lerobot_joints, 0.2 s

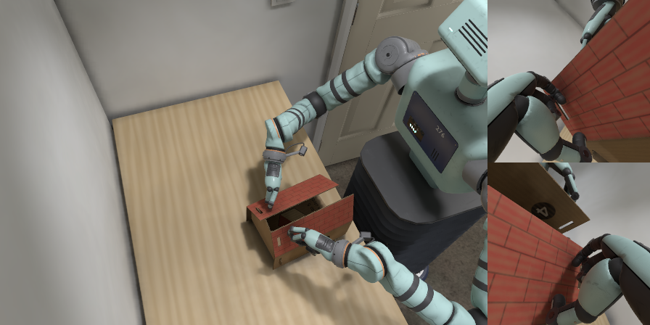R joints 38 23 -22 106 77 -76 5, 506 -22 127, 18 33 -93, 46 81 37, 28, tips 13 11 90, 13 67 91, 5 36 62. L joints 26 47 -23 123 60 -50 22, 487 118 145, 38 -36 -85, -62 59 -53, 29, tips 13 -11 91, 13 -67 91, 5 -37 62. Torso joints 253. Base. Camera 734 446 1080, -17 -54 -83, -95 31 -1
{"right_j1.pos": 38.2, "right_j2.pos": 23.5, "right_j3.pos": -21.5, "right_j4.pos": 106.0, "right_j5.pos": 76.9, "right_j6.pos": -76.3, "right_j7.pos": 5.2, "right_grip.pos": 35, "right_thumb_x.pos": 12.8, "right_thumb_y.pos": 11.4, "right_thumb_z.pos": 90.4, "right_index_x.pos": 13.0, "right_index_y.pos": 67.4, "right_index_z.pos": 91.1, "right_middle_x.pos": 5.2, "right_middle_y.pos": 36.4, "right_middle_z.pos": 62.3, "left_j1.pos": 26.2, "left_j2.pos": 47.1, "left_j3.pos": -23.4, "left_j4.pos": 123.2, "left_j5.pos": 59.6, "left_j6.pos": -49.5, "left_j7.pos": 22.2, "left_grip.pos": 36, "left_thumb_x.pos": 12.7, "left_thumb_y.pos": -10.5, "left_thumb_z.pos": 90.7, "left_index_x.pos": 13.1, "left_index_y.pos": -67.1, "left_index_z.pos": 91.3, "left_middle_x.pos": 5.2, "left_middle_y.pos": -36.7, "left_middle_z.pos": 62.4, "t1.pos": 253.0, "forward.pos": 0.0, "left.pos": 0.0, "turn_left.pos": 0.0}

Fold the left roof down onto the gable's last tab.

{"right_j1.pos": 38.2, "right_j2.pos": 23.5, "right_j3.pos": -21.5, "right_j4.pos": 106.0, "right_j5.pos": 76.9, "right_j6.pos": -76.4, "right_j7.pos": 5.3, "right_grip.pos": 35, "right_thumb_x.pos": 12.9, "right_thumb_y.pos": 11.3, "right_thumb_z.pos": 90.5, "right_index_x.pos": 12.6, "right_index_y.pos": 67.2, "right_index_z.pos": 91.1, "right_middle_x.pos": 5.2, "right_middle_y.pos": 36.3, "right_middle_z.pos": 61.7, "left_j1.pos": 26.2, "left_j2.pos": 47.0, "left_j3.pos": -23.5, "left_j4.pos": 123.2, "left_j5.pos": 59.5, "left_j6.pos": -49.6, "left_j7.pos": 22.2, "left_grip.pos": 35, "left_thumb_x.pos": 12.7, "left_thumb_y.pos": -11.1, "left_thumb_z.pos": 90.3, "left_index_x.pos": 13.0, "left_index_y.pos": -67.4, "left_index_z.pos": 91.0, "left_middle_x.pos": 5.2, "left_middle_y.pos": -37.2, "left_middle_z.pos": 62.2, "t1.pos": 253.0, "forward.pos": 0.0, "left.pos": 0.1, "turn_left.pos": 0.0}
